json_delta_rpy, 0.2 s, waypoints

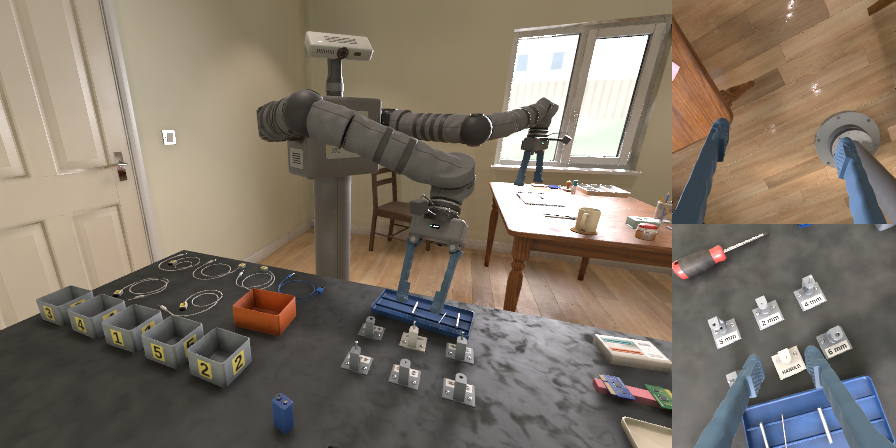R 684 -234 94, 17 -45 -87, -94 -35 0, 50. L 441 615 204, 0 0 -100, 0 -100 0, 124. Camera 1030 -643 407, -80 51 -30, 54 84 0

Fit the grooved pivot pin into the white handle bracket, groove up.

{"right": {"position": {"x": -6.3, "y": 16.8, "z": 27.1}, "rotation": {"roll": 0.6, "pitch": 0.4, "yaw": 0.0}}, "left": {"position": {"x": -0.1, "y": 0.2, "z": 0.0}}}
